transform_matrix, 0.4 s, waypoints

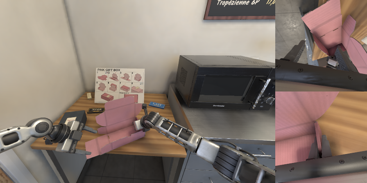R 637 -148 25, 68 16 -72, 23 -97 0, 6. L 516 102 89, 20 -62 -76, 85 -28 45, 79. Base. Camera 129 -21 521, 87 -21 -45, -23 -97 0
right matrix: 0.699 0.226 0.678 0.637 0.163 -0.974 0.156 -0.148 0.696 0.002 -0.718 0.025; gripper: 0.006
left matrix: 0.492 0.847 0.200 0.516 0.732 -0.278 -0.622 0.102 -0.472 0.452 -0.757 0.089; gripper: 0.079
base: 0.000 0.000 0.000

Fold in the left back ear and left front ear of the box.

right matrix: 0.699 0.225 0.678 0.637 0.163 -0.974 0.155 -0.148 0.696 0.002 -0.718 0.025; gripper: 0.000
left matrix: 0.006 0.988 0.156 0.532 0.687 0.109 -0.719 0.115 -0.727 0.112 -0.678 0.075; gripper: 0.100
